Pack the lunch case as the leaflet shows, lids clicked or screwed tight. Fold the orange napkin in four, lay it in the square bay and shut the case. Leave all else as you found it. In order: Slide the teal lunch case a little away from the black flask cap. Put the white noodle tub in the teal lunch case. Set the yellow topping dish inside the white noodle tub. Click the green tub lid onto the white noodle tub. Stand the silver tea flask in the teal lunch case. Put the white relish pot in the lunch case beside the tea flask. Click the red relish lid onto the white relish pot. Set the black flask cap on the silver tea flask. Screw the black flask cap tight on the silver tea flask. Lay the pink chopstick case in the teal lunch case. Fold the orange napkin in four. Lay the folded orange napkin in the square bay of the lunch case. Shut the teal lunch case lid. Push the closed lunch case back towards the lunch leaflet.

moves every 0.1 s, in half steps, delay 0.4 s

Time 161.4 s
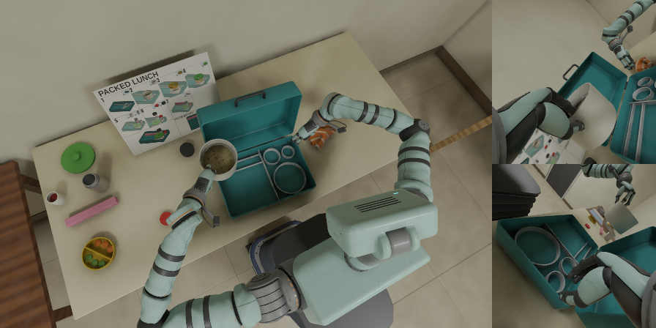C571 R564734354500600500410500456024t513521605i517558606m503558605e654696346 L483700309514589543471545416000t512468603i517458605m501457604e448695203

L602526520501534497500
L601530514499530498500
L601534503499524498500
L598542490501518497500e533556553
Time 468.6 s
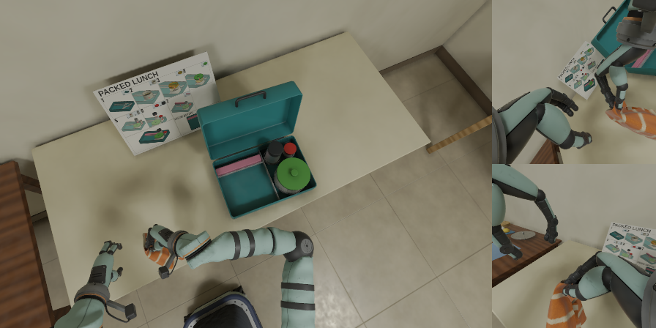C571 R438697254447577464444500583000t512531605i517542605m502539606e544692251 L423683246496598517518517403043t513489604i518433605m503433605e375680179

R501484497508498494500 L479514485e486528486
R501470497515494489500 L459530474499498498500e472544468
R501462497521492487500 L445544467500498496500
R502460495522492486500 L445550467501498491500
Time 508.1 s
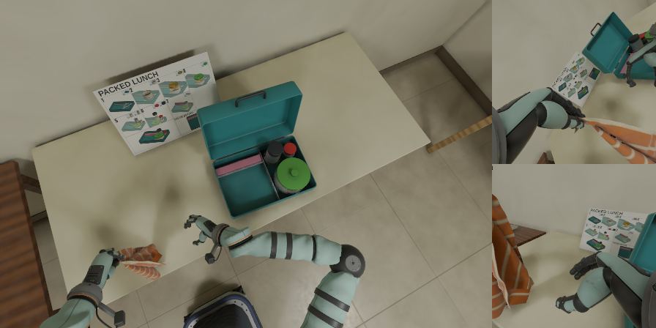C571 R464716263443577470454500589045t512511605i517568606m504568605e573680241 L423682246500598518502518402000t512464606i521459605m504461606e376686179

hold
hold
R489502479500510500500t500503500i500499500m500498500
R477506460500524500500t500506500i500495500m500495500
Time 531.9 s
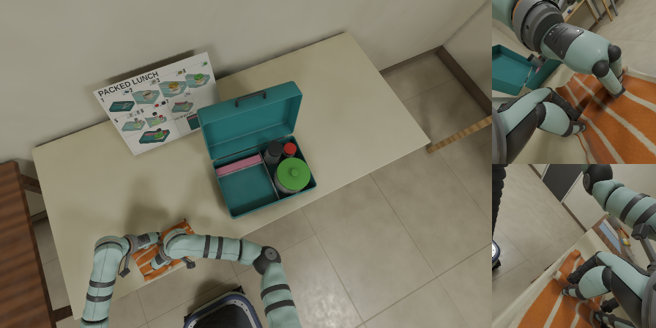C571 R435757242501600500412501452000t512530606i518542606m504541606e525720242 L425757260500600500413500451000t513470605i518459605m504458606e396724180

R499466498 L501468497m500505498
R502476499 L499476498
R501484497 L499484498
R501490497 L501490497
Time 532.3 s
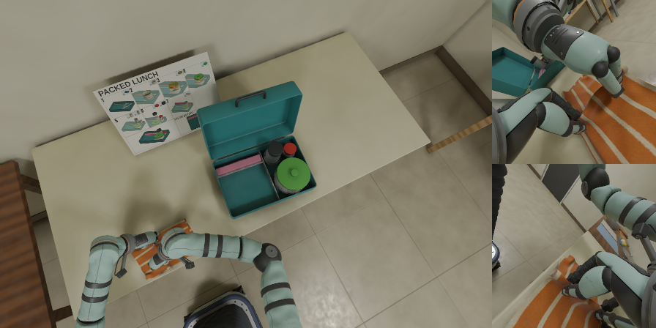C571 R435750242500600500412500452000t512530606i518542606m504541606e525717244 L425750259500600500413500451000t513470605i518459605m504458606e394722180

L501494497i498508497
R502496499
R500496500 L501496497
hold
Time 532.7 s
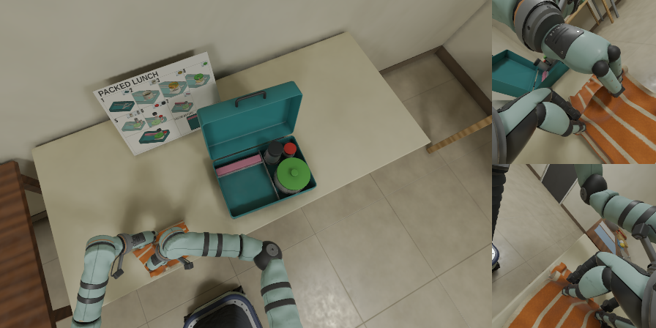C571 R435745241500600500412500452000t512530606i518542606m504541606e525714245 L425745260500600500413500451000t513470606i518459605m504458606e393720181

R501498497
hold
hold
hold
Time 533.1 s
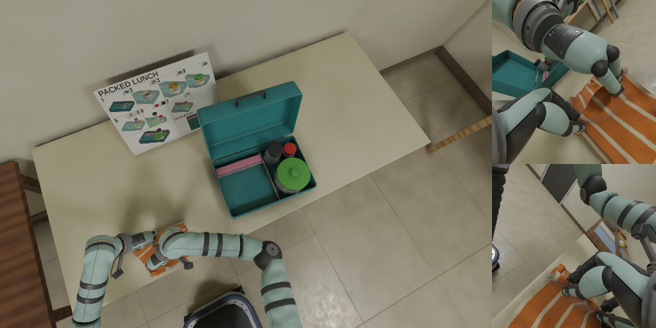C571 R435744242500600500412500452000t512530606i518542606m504541606e525714245 L425745259500600500413500451000t512470605i517458605m504459606e393719181

R501474497e494496500 L499474498
R498448496 L499448498
R493432494 L493432494
R482426492 L481426491502502499500
R454436484 L457434485
R429452475499502503500 L432452478499504498500e470476491
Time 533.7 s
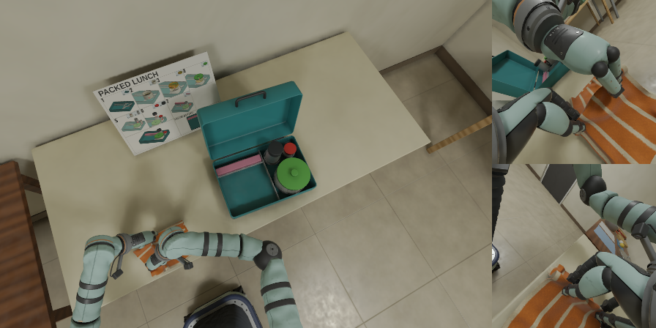C571 R435741242500600500412500452000t512530606i518542606m504541606e524711246 L425741260500600500413500451000t512470605i517458605m504459606e392717182

R414466471501504502500 L417466472t502484495e468480485
R412474470500506500500 L414474471500504500500e466480482
R420478470 L422478474500504500500
R431482475501504502500 L434482476498504501500
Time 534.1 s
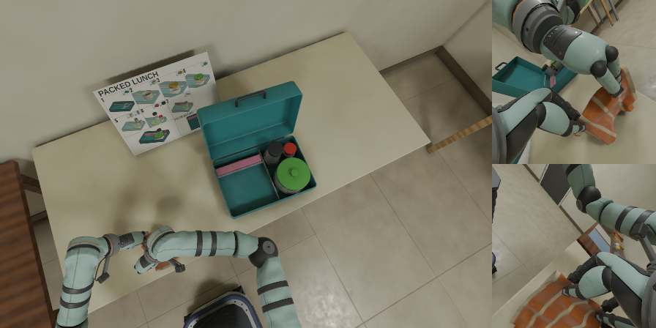C571 R430728240500600500412500452000t512530606i518542606m504541606e518704247 L420728258500600501412500452000t512470605i517458605m504459606e387711182

R447486481 L451484481
R463490485 L467488488
R484494492 L484492494
L497496497
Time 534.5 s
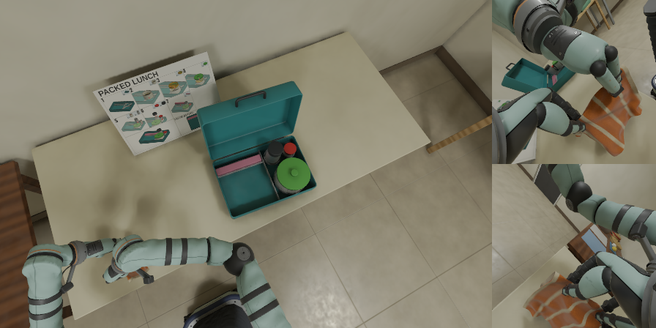C571 R411722234501600499411500454000t512530606i518542606m504541606e501697243 L401722252501600501411501455000t512470606i517458605m504459606e379707177

hold
hold
hold
hold
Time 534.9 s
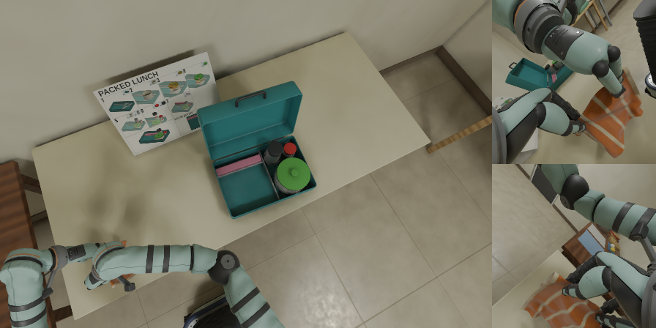C571 R402720231500600499410500455000t512530606i518542606m504541606e492694238 L393720250501600500410501456000t512470606i517458605m504459606e376704175

R504496498 L504496498
hold
hold
L504496498
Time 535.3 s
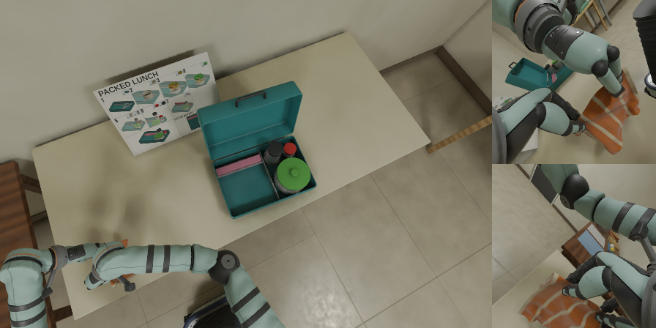C571 R402720231500600500410500455000t512530606i518542606m504541606e492694238 L393720250500600500410500456000t512470606i517458605m504459606e376704175

hold
hold
hold
hold
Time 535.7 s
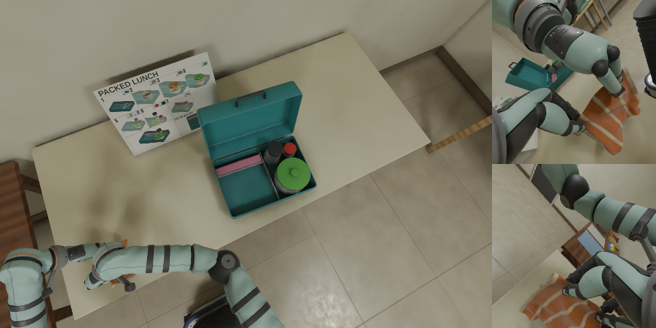C571 R402720231500600500410500455000t512530606i518542606m504541606e492694238 L393720250500600500410500456000t512470606i517458605m504459606e376704175

hold
B501495499
B503485497
B506474496
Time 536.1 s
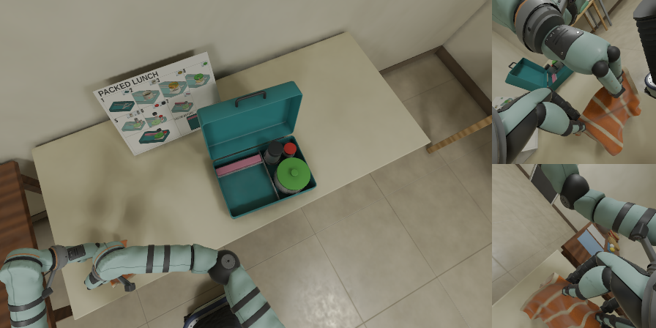C571 R402720231500600500410500455000t512530606i518542606m504541606e492694238 L393720250500600500410500456000t512470606i517458605m504459606e376704175

B508464494
B510455492
R507496501 B511448491
B512443491
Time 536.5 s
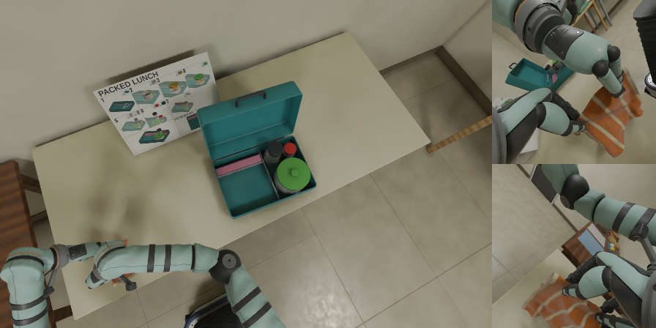C571 R404720232500600500410500456000t512530606i518542606m504541606e495694240 L395720251501600500410501456000t512470606i517458605m504459606e379704178

B513440490
B514438489
B514437489
B513439489
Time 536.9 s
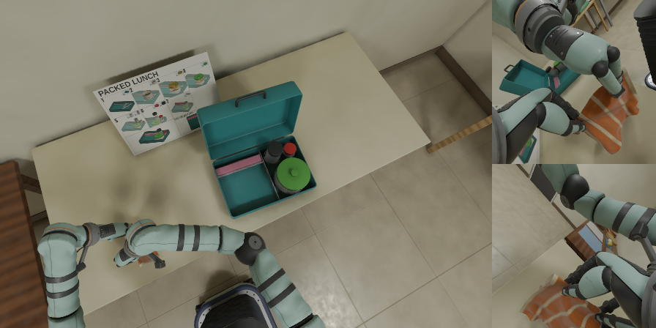C571 R423720248500600499409500458000t512530606i518542606m504541606e514695253 L414720267500600500409500458000t512470606i517458605m504459606e396704193

B512443490
B511449491
B510455492
R498498494 B508464494
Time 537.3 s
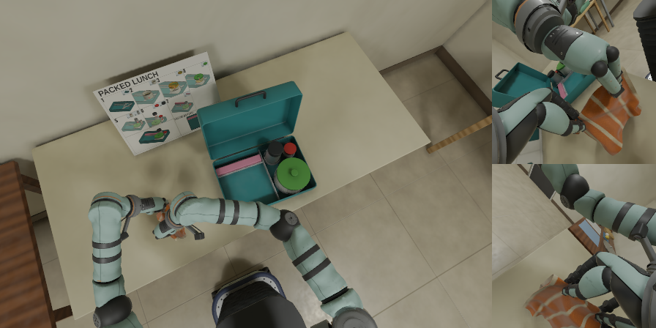C571 R452720270500600499408500461000t512530606i518542606m504541606e546694273 L444720289500600500408500461000t512470606i517458605m504459606e426704218

B506474496
B503485497
hold
hold
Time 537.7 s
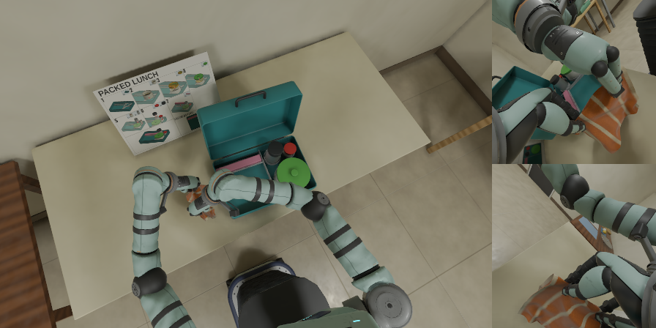C571 R472720283499600499407499463000t512530606i518542606m504541606e562694282 L465720302500600500407500464000t512470606i517458605m504459606e441704229

hold
hold
hold
hold
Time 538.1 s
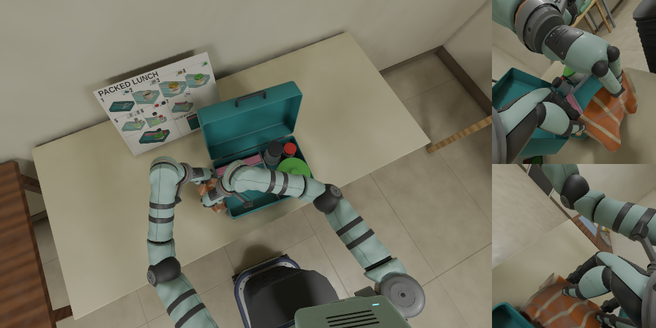C571 R480720288499600499407499464000t512530606i518542606m504541606e570694286 L473720307500600500406500465000t512470606i517458605m504459606e448704234

hold
hold
hold
hold
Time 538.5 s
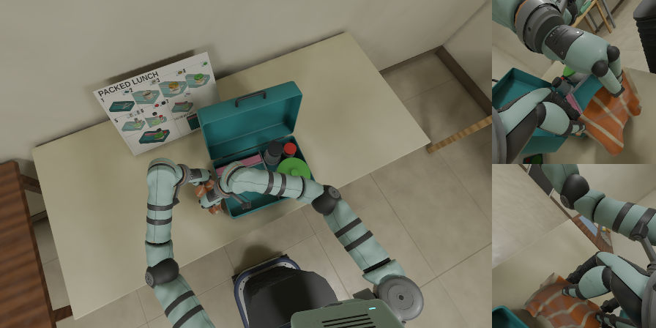C571 R479720288500600499407500464000t512530606i518542606m504541606e570695286 L472720307500600500407500465000t512470606i517458605m504459606e448704234

hold
hold
hold
hold
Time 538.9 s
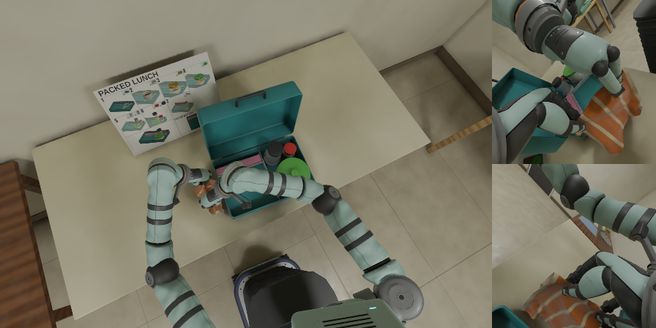C571 R479720287500600500407500464000t512530606i518542606m504541606e570695286 L472720307500600500407500465000t512470606i517458605m504459606e448704234

hold
hold
hold
hold
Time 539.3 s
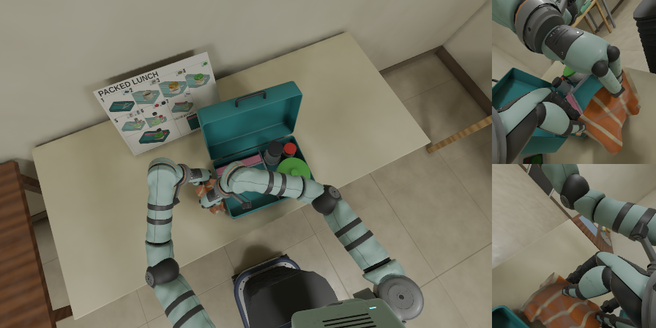C571 R479720287500600500407500464000t512530606i518542606m504541606e570695286 L472720307500600500407500465000t512470606i517458605m504459606e448704234

hold
hold
R523516508 L524516505
R544536516 L546536516
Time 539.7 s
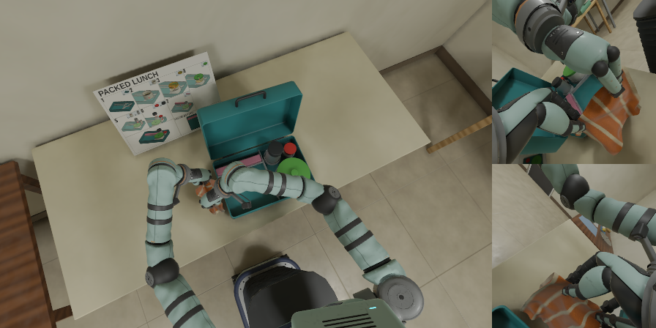C571 R479720287500600500407500464000t512530606i518542606m504541606e570695286 L472720307500600500407500465000t512470606i517458605m504459606e448704234

R557540522 L557540522
R561536522500502500500 L561536522501500502500
R565532521 L565532521
R566528522 L565528521
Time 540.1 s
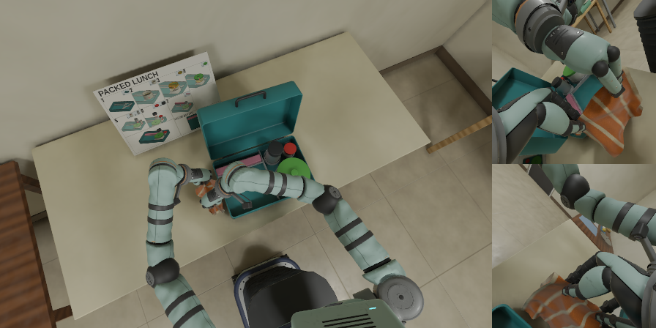C571 R481722288500600500407500464000t512530606i518542606m504541606e572696287 L473722307500600500406500465000t512470606i517458605m504459606e449705235

R563528521 L564526519
R560530520498500501500 L560528518501500502500
R558530519499500503500 L555532518500500504500
R553532517497498503500 L553532517500500504500
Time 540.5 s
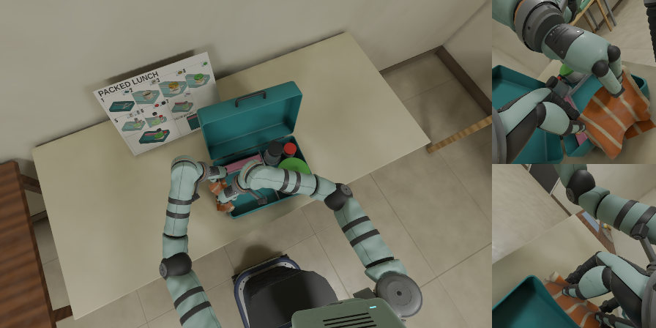C571 R494731293499600500406499465000t512530606i518542606m504541606e585704290 L486731313500600499407500465000t512470606i517458605m504459606e457710239

R550534516497498503500 L550530516500500504500
R546532516498500505500 L547530515500500504500
R540528514 L541528511500500504500
R534526510499500503500 L534524510500500504500
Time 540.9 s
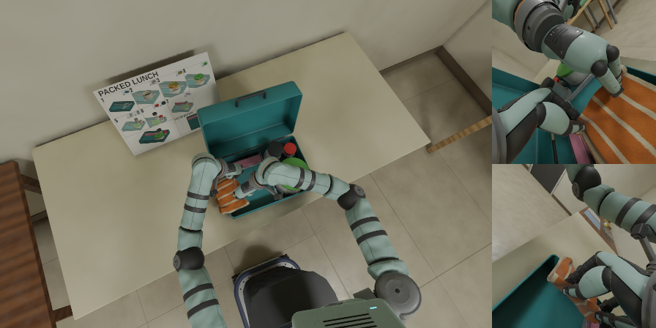C571 R507738298498600500406498465000t512530606i518542606m504541606e598710291 L500739318498600499406498465000t512470606i517458605m504459606e466712243

R532526508 L530524509
R530524509499500503500 L529524507501500502500
R525520509 L526520506499500503500
R522518506i499491496 L521516504
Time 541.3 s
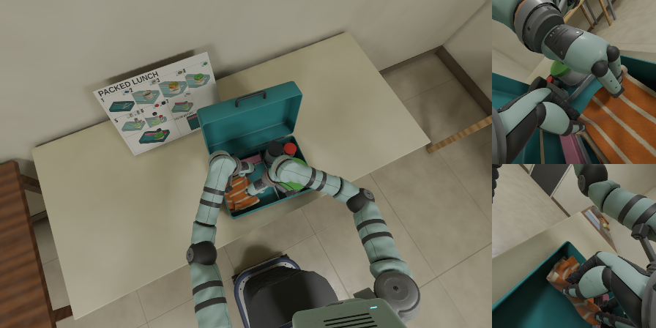C571 R518747303494600498407494465000t512530606i518542606m504541606e609717288 L511747322494600497407494465000t512470606i517458605m504459606e477711247

R514510503500500500500 L515510500501500502500
R506504500 L506504500
R504502498500500500500 L504500498
hold
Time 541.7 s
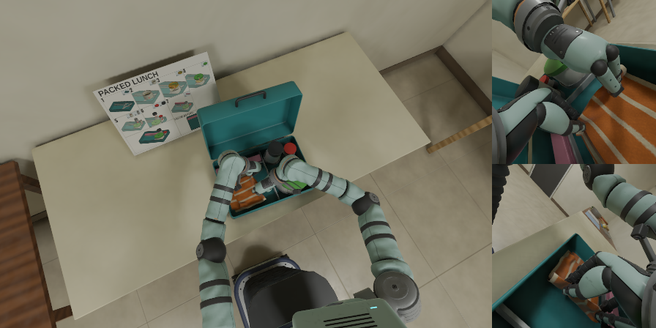C571 R524752305492600497407492465000t512530606i518542606m504541606e613720286 L516752324493600496407492465000t512470606i517458605m504459606e482710249

hold
hold
hold
hold
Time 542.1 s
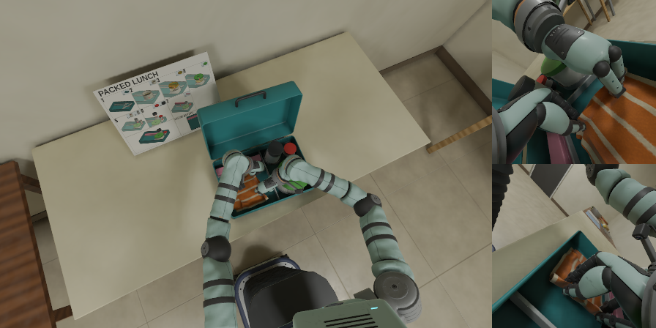C571 R526754305492600497407491465000t512530606i519542605m504541606e615721285 L519754325492600497407491465000t513470606i516458605m504459606e485709250

hold
L498496494
hold
L498498494
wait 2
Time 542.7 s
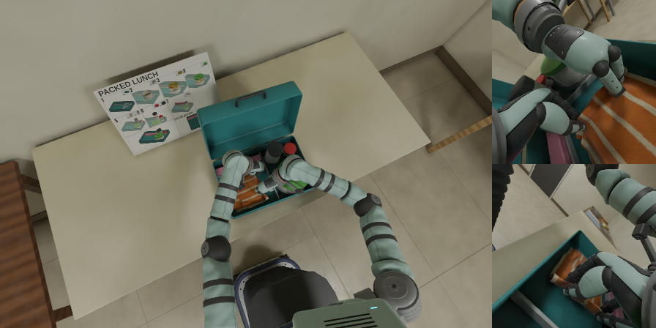C571 R526754306492600497407491465000t512530606i519542605m504541606e615721285 L519754325492600497407491465000t513470606i516458605m504459606e485710249

Ri498492497
Rt501509497i499498499m499500499 Lt501491497i501503499m499498499
Rt501497499i499510501m499512500 Lt500503499i501490501m499488500
Rt501489499i500516501m500518500 Lt500511499i501484501m500482500
Rt501486499i499517500 Lt500513499i500482500m500486500
Rt500489500m500510500 Li500486499m500490500
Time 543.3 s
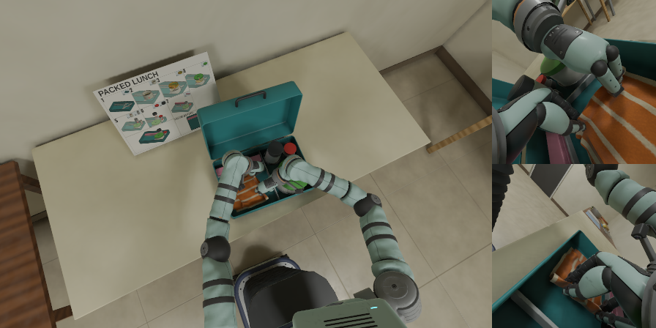C571 R526754306492600497407491465000t512530606i519542605m504541606e615721285 L519754325492600497407491465000t513470606i516458605m504459606e485710249

Rt500495500 Li500493499
Li500498499
hold
hold
